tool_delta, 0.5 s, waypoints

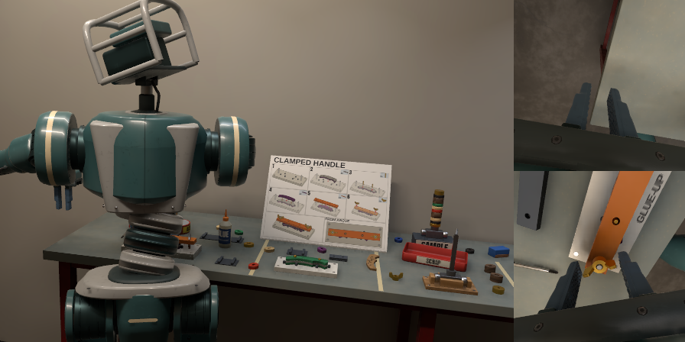R -352 519 1515, -1 100 1, 39 1 -92, 48. L -603 486 1597, 1 100 0, 98 -1 -18, 22. Base. Camera 1388, 1 21 98, 100 -5 0

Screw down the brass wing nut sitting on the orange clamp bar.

R500500494500500504506 L500500499502501500500 B500500500
